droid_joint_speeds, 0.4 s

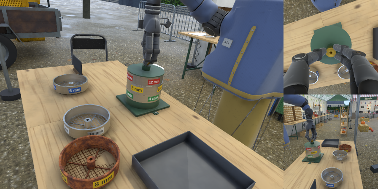R joints 128 24 -112 114 -71 30 101, 652 -38 219, -2 0 -100, 23 97 0, 21, tips 0 -24 176, 15 16 177, -15 22 177. Torso joints 509. Camera 1049 622 445, -45 -76 -46, -88 46 9

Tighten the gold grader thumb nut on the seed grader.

[-0.09, 0.03, 0.12, -0.01, -0.13, -0.04, 1.78, 0.96, 0.000, -0.006, 0.004, 0.000, 0.005, 0.001, 0.000, 0.005, 0.003, -0.002]
